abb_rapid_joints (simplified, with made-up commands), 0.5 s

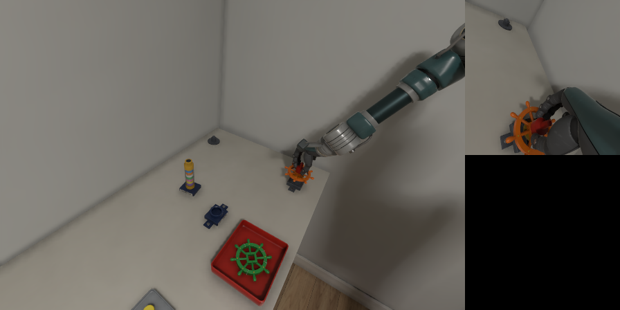R joints 28 114 -80 116 -146 45 -57, 245 -595 83, 0 0 -100, 26 -96 0, 26, tips 15 27 124, 24 66 125, 7 69 125, -10 40 66, -21 39 59. Torso joints 704. Base. Camera 493 10 567, 1 -80 -60, -100 -6 7
MoveAbsJ [28.3,114.2,-79.9,115.6,-145.7,44.8,-57.4], v10, fine, tool0;
g_MoveTo 25.7;
Set_thumb [15.0,27.0,124.3];
Set_index [23.5,66.5,125.2];
Set_middle [6.5,68.9,125.4];
Set_ring [-9.9,40.2,66.5];
Set_little [-20.9,39.5,59.3];
Set_torso [704.5];
Set_base [0.0,0.0,0.0];

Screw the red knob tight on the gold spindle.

MoveAbsJ [31.0,102.4,-68.3,105.4,-116.7,79.4,-37.3], v100, fine, tool0;
g_MoveTo 7.0;
Set_thumb [16.7,45.7,118.3];
Set_index [22.7,57.7,122.5];
Set_middle [5.9,58.9,121.6];
Set_ring [-9.8,40.1,61.8];
Set_little [-20.9,39.5,55.9];
Set_base [0.0,0.1,0.0];
